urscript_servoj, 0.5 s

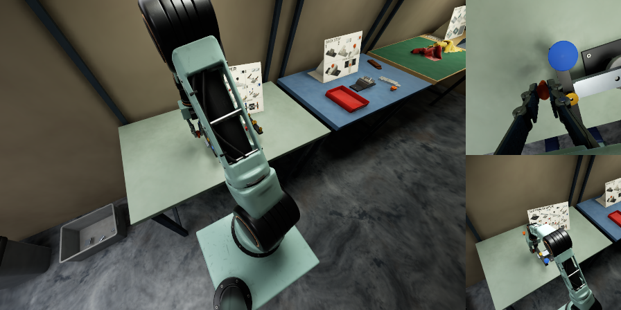R joints -11 37 -13 97 12 47 -5, 551 11 139, 1 1 -100, -6 -100 -1, 18. Torso joints 454. Base. Head -27 55. Camera -16 103 719, 51 -26 -82, -46 -89 0
servoj([-0.1891, 0.6530, -0.2331, 1.6923, 0.2039, 0.8141, -0.0819])
rq_move(222)
set_torso([0.454])
set_base([0.000, 0.000, 0.0000])
set_head([-0.4742, 0.9601])

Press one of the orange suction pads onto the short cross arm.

servoj([0.0179, 0.5164, -0.2621, 1.7642, 0.1727, 0.8869, -0.2853])
rq_move(253)
set_base([0.000, 0.000, 0.0002])
set_head([-0.4732, 0.9596])
